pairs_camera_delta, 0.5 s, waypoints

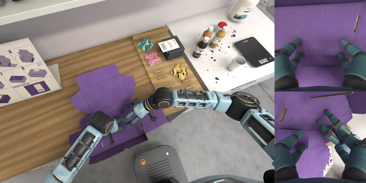R -53 119 666, -73 42 54, -28 53 -80, 69, tips 19 -42 131, 19 42 131, -19 43 131, -19 -44 131. L -132 198 698, -1 39 92, -94 31 -13, 84, tips 19 51 131, 19 -50 132, -19 -51 131, -19 50 131. Base. Camera 1638, 1 -39 -92

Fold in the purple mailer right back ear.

R: position x=-4 y=-1 z=+4 rotation rx=+0.1 ry=+0.1 rz=+0.1 grip=+1 thumb thumb_x=+0 thumb_y=+0 thumb_z=+0 index index_x=+0 index_y=+0 index_z=+0 middle middle_x=+0 middle_y=+0 middle_z=+0 ring ring_x=+0 ring_y=+3 ring_z=+0 | L: position x=+0 y=+4 z=+8 rotation rx=+0.0 ry=+0.1 rz=+0.5 grip=+5 thumb thumb_x=-1 thumb_y=+0 thumb_z=+0 index index_x=+0 index_y=-5 index_z=-1 middle middle_x=+0 middle_y=+0 middle_z=+0 ring ring_x=+0 ring_y=+1 ring_z=+0 | base forward=+0 left=+0 turn_left=+0.0
